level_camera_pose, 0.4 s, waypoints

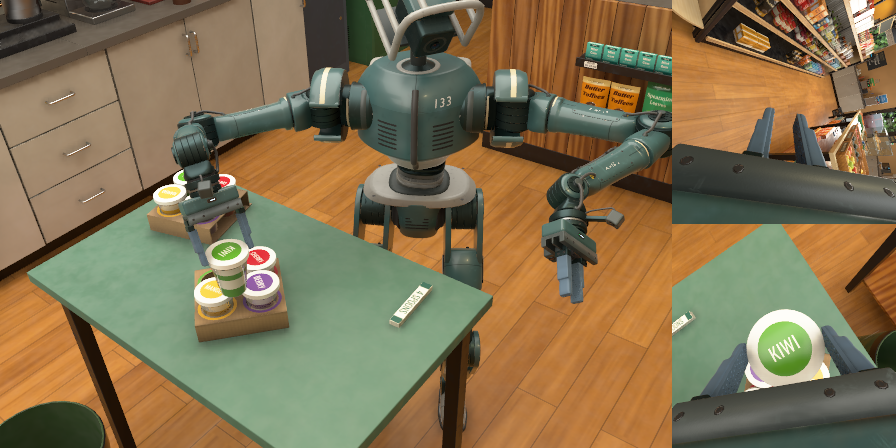R -266 804 1048, 25 87 -43, -86 -1 -51, 87. L 366 809 887, -16 41 -90, -70 -69 -19, 24. Base. Camera 1048, -4 58 81, 100 6 0
R434701512525587457414499449087 L591702472484541410430431481024 B500500500

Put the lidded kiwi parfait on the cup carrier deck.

R415703538534587463427499431083
